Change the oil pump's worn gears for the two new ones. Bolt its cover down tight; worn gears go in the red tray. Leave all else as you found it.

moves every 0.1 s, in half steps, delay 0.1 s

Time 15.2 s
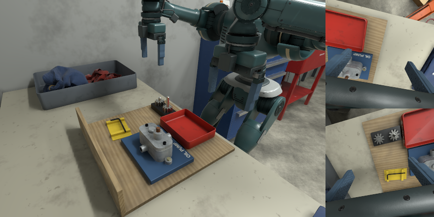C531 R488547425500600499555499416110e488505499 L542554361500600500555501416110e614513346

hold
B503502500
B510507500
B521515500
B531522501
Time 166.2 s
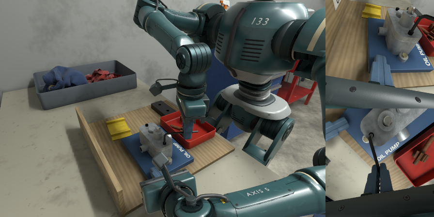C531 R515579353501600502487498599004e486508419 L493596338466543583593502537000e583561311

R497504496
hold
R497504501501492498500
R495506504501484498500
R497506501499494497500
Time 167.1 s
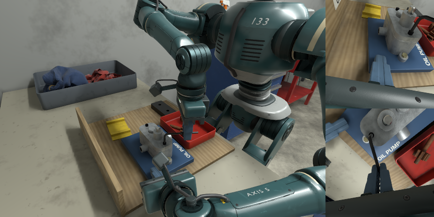C531 R516579353502600502492499600004e486509419 L493596338466543583593502537000e583561311

R499504486500522500500
R497504489500514500500
hold
hold
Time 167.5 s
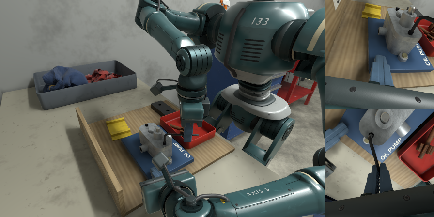C531 R516579351502600501503499600004e488509417 L493596338466543583593502537000e583561311

R496504486500518500500
R495504479500532500500
R494504477500538500500
R493504476500540500500
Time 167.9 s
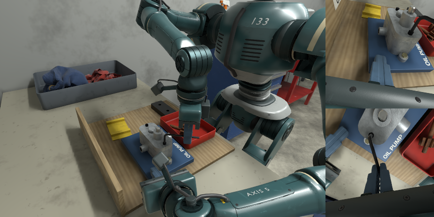C531 R515579349502600502517498598004e489509416 L493596338466543583593502537000e583561311

R491504475498540499500
R490504476497540501500
R487504477499540502500
R487504477500540500500
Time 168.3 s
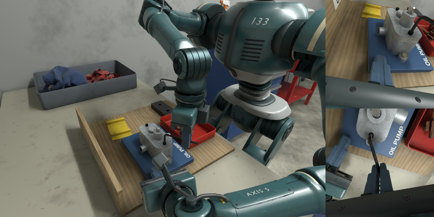C531 R514579345502600500544498590004e491509414 L493596338466543583593502537000e583561311

R485504478499540502500
R484504480499540502500
R482504479499542502500
R481504481499542502500
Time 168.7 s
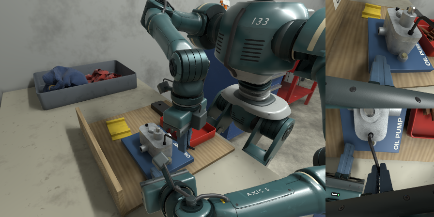C531 R512579341503600500566498575004e493510412 L493596338466543583593502537000e583561311

R480504482499542502500
R478504481499542502500
R477504483502542501500
R478504486502540501500
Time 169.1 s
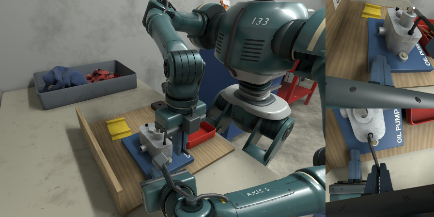C531 R509579338503600499586498551004e495510410 L493596338466543583593502537000e583561311

R483504489499528502500
R488504493
hold
hold
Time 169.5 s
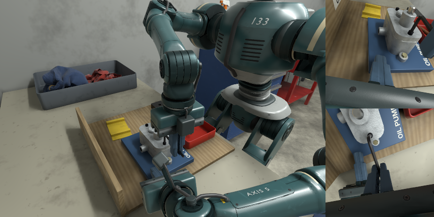C531 R507579337503600499590498543004e495510410 L493596338466543583593502537000e583561311

R495504497501498503500
R500504500501488503500
R504504502500482500500
R504502502500482500500
R502502501501488498500
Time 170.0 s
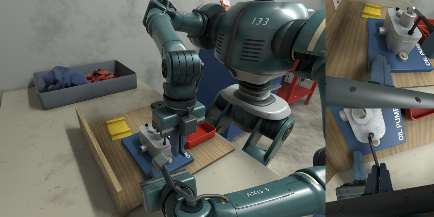C531 R508579338502600499587499550004e495510410 L493596338466543583593502537000e583561311

R500502500
hold
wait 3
R497500496
R497496496
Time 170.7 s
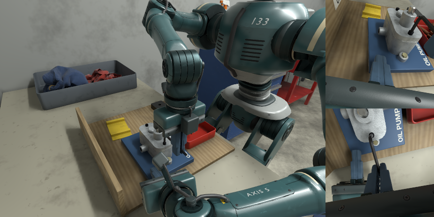C531 R509579338502600499584499554004e495510411 L493596338466543583593502537000e583561311

R499492497
R498490499
R496492498
hold
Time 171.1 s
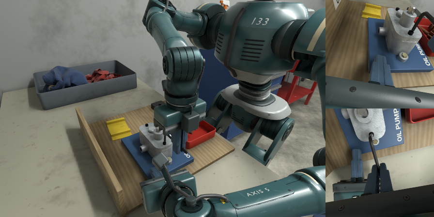C531 R509577338502600499584499554004e495509411 L493596338466543583593502537000e583561311

hold
R511502506500470500500
R523502517500440500500
R524500522500428500500
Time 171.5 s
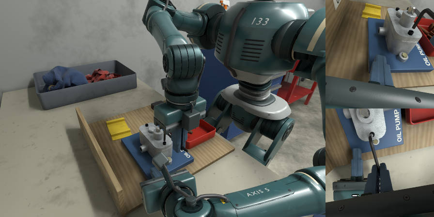C531 R510577339502600499579499561004e494509411 L493596338466543583593502537000e583561311

R522500523501428498500
R515502526503428499500
R512504529503428499500
R506502531501428498500
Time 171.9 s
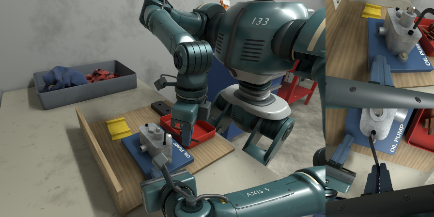C531 R515576344502600501536499593004e491508414 L493596338466543583593502537000e583561311

R503500531501428498500
R497500530501428498500
R493502530501428498500
R487502529501428498500
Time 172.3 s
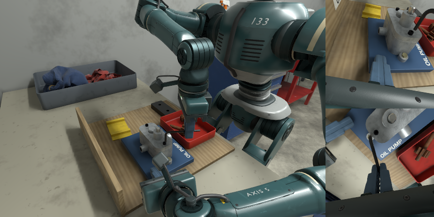C531 R516576352502600502483499599004e487508418 L493596338466543583593502537000e583561311

R481502526500428500500
R476502523501428498500
R475502521501428498500
R471500516501428498500
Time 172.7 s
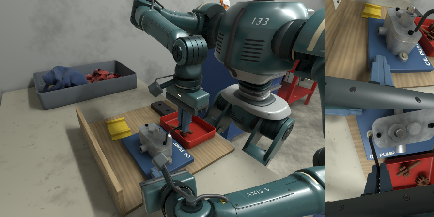C531 R512576359501600502430499571004e481509425 L493596338466543583593502537000e583561311

R470500513500434500500
R478502506500458500500
hold
hold
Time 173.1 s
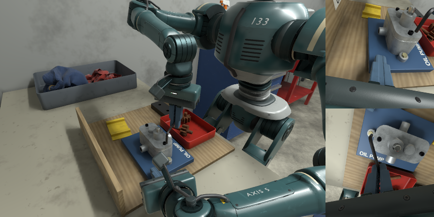C531 R507576361500600502408499540004e479510428 L493596338466543583593502537000e583561311

hold
R495504504501500498500
R492508514
R490510518
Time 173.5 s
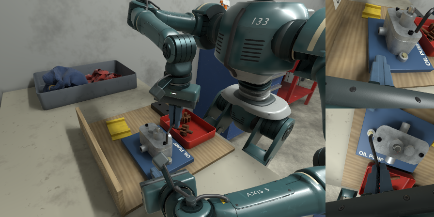C531 R507576362500600502408499539004e479510428 L493596338466543583593502537000e583561311

R491508516
R493510508
R496512503503498499500
R498510499
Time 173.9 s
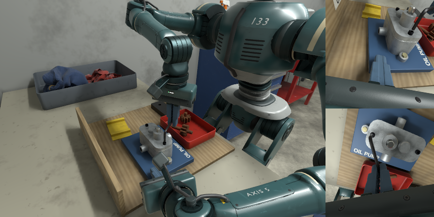C531 R506577365500600502408499539004e477511431 L493596338466543583593502537000e583561311

R499506497500500500500
hold
hold
hold
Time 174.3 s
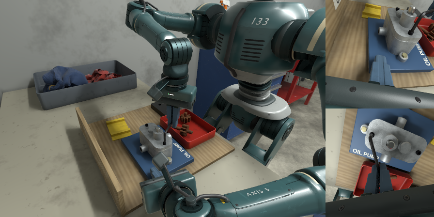C531 R506578365500600503408499539004e477511431 L493596338466543583593502537000e583561311

R496506498
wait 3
R499504497
hold
R497504496
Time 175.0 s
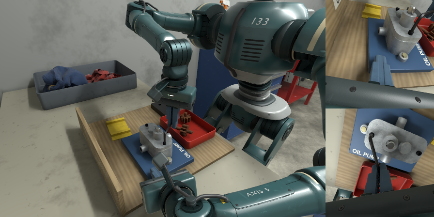C531 R506579365500600503408499539004e477512431 L493596338466543583593502537000e583561311

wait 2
R499504497501504498500
R502504496501510498500
R505504496500512500500
R505504496502510501500
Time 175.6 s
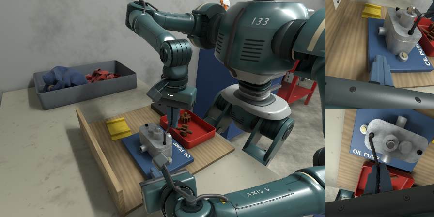C531 R506579365501600502410500543004e477512431 L493596338466543583593502537000e583561311

R503504495503510499500
R503504495501512498500
R503504495501512498500
R503504495501510498500
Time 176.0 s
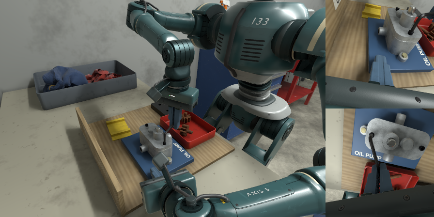C531 R508579365500600502414499550004e478511430 L493596338466543583593502537000e583561311

R505504496501510498500
R506504494501512498500
R506504494501510498500
hold
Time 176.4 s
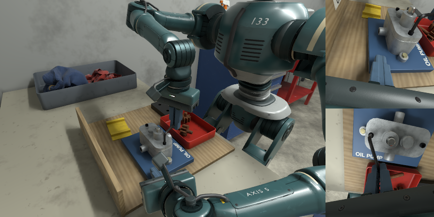C531 R508579364500600503416499555004e478511430 L493596338466543583593502537000e583561311

hold
R498504499501494498500
R495504502501486498500
R492506502501482498500
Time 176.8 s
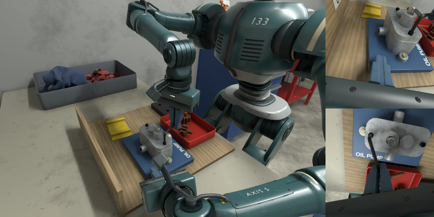C531 R508579364500600503416499554004e478511430 L493596338466543583593502537000e583561311

R492506502501484498500
R498504499501498498500
R506504494501516498500
R511504492503524499500
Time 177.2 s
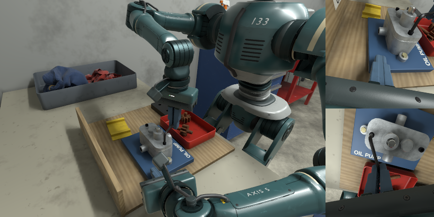C531 R507579365500600502412499547004e477512431 L493596338466543583593502537000e583561311

R511504492503526499500
R513506489501528498500
R514506487499532497500
R516506483499536497500
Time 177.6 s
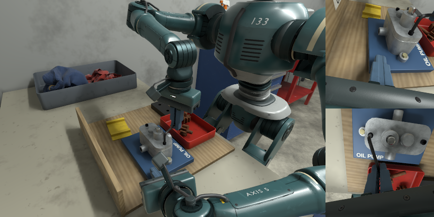C531 R509579364500600503422498563004e479511428 L493596338466543583593502537000e583561311

R517506482499540497500e513490484
R518506480498542499500e514490483
R516506479498542499500e511500483
R515506476499542497500
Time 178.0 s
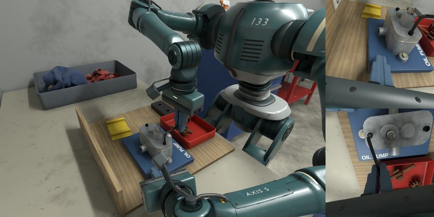C531 R512579361501600503438498578004e481510426 L493596338466543583593502537000e583562311

R513506475498542499500
R512506474498542499500
R511506472498542499500
R509506471498542499500
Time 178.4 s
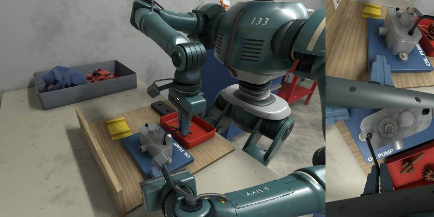C531 R514579358502600503461498592005e483510423 L493596338466543583593502537000e583561311

R507506470498542499500
R505506469496544498500
R504506468496544500500
R501506469497542501500
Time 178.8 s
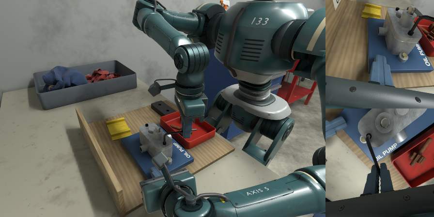C531 R515579354502600503487498599005e485510420 L493596338466544583593502537000e583561311

R500506466497544501500
R498506465497544501500
R496506466496540500500
R496506473496528500500
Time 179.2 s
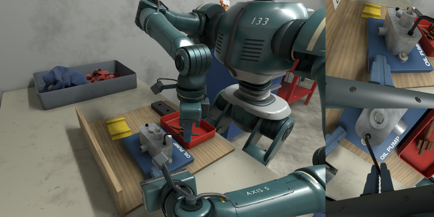C531 R515579351502600502514497599006e488510417 L493596338466544583593502537000e583561311

hold
hold
R497504489498494499500
R499504497498480499500
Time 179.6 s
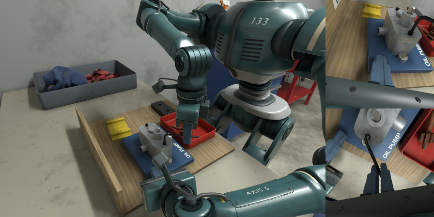C531 R515579349503600501523498597006e488510416 L493596338466544583593502537000e583561311

R498502504498472499500
R498502508498474499500
R499502506500484500500
hold
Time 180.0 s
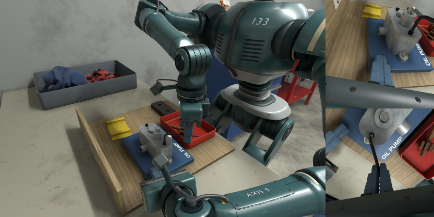C531 R516579350503600501505499600004e487510418 L493596338466543583593502537000e583561311

R498502499501498498500
hold
hold
hold
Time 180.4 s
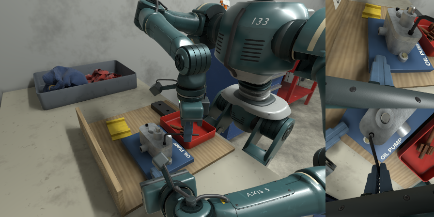C531 R516579351503600500502499600004e487510418 L493596338466543583593502537000e583561311

hold
R497500496
R497496496
R496492498
R496492498
R497492496
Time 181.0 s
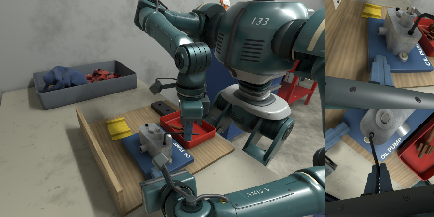C531 R515578351503600501502499600004e487509418 L493596338466543583593502537000e583561311

R497494496
hold
hold
R497464501 L511518488
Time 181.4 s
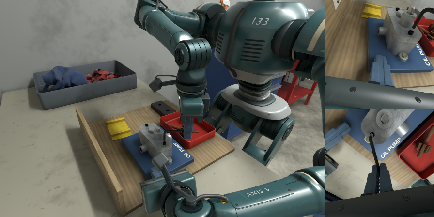C531 R515576351503600501502499600004e487509418 L493596338466543583593502537000e583561311

R498432508498498499500 L515496476
R499444522482488488500 L512472473
R505472537463476476500 L509450475
R506490549452470472500 L515444485499496493500
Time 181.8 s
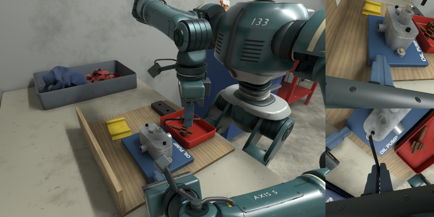C531 R515567353506600495498505600004e483504424 L495594334467546582593500537000e585559309

R507496554448468474500 L526446498503490486520
R509498555448470479500 L540444519509480475500
R508496557447472480500 L549444540515474465500
R506494556443472483500 L557444551516470458500
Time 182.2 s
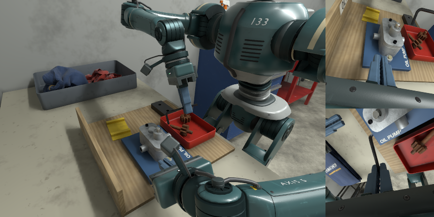C531 R517565364528589463481543588004e468513451 L500581334466548581589489544007e593554304

R505494555442476485500 L557442554516470458500
R505492555441478487500 L557442554517470459500
R504492552445482488500 L557444554519470460500
R502496535464490494500 L555446555520468459500
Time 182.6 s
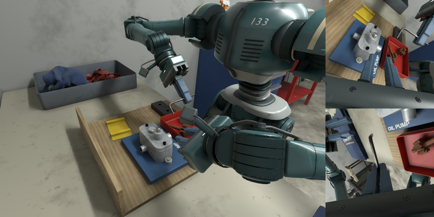C531 R518563376546562437473578557004e467529481 L513569345462549578569459559020e609547301

L548450553520468459500
L531466548519468460500
L511480547521468461500
L496496546521468461500
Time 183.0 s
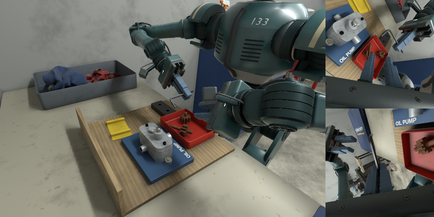C531 R518563380550551430473586543004e469534491 L523559356459551576537434565020e619539299

L484506546521468461500e478494495
L474514543521468461500e464496494
L470516543520468463500
L469518545522468464500
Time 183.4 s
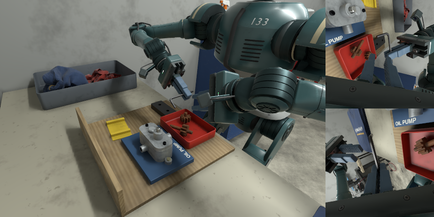C531 R518563380550551430473586543004e469534491 L519560367455552573496417556020e612538298

L472518539521468466500
L482512524514480478500
L493504508
R500500500
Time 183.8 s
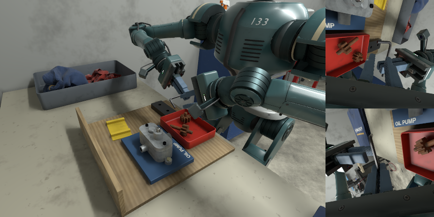C531 R518563380550551430473586543004e469534491 L515562374453552571471415544020e606539298

hold
L500500500
hold
R501498503
hold
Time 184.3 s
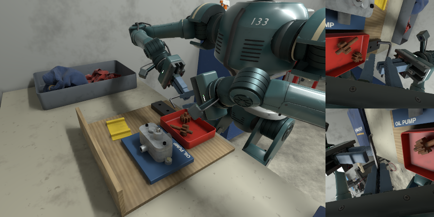C531 R518563380550551430473586543004e469534491 L514562374453552571471415543020e606539298

hold
hold
B501499496
B502496485
B504492469
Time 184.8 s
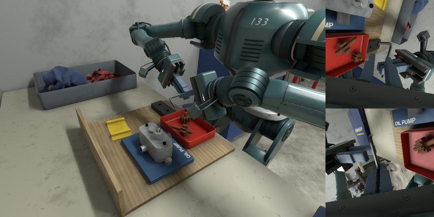C531 R517562381549551430473586543004e469534491 L514562375454552572472415543020e605539298

R499500502 B506489453
B507486441
B508484434
B509483432
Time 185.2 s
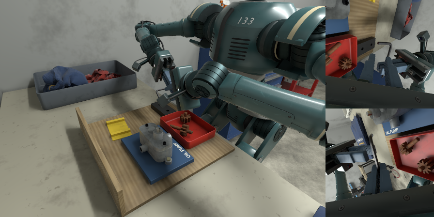C531 R506562395538551423480586547004e474534508 L501562389465552578478415547020e584539299

B508485438
B507487446
B505490459
B503494476
